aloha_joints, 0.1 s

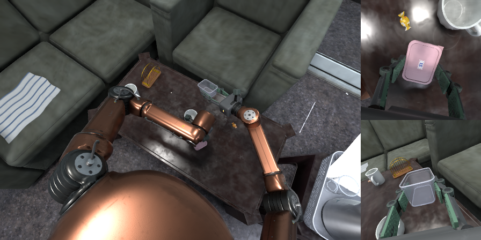R joints 64 23 -48 65 -71 33 -69, 750 188 596, 24 91 -34, 97 -26 0, 55. L joints 60 45 -63 124 55 -95 151, 532 97 475, 0 0 -100, 91 -41 0, 75. Torso joints 110. Camera 287 33 1366, 29 21 -93, 59 -81 0
[1.043, 0.779, -1.099, 2.172, 0.952, -1.665, 2.636, 0.55, 1.117, 0.400, -0.840, 1.133, -1.237, 0.567, -1.211, 0.40, 0.110]

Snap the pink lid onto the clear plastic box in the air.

[1.119, 0.817, -1.017, 2.249, 1.095, -1.750, 2.677, 0.43, 1.117, 0.400, -0.840, 1.133, -1.237, 0.567, -1.211, 0.23, 0.110]
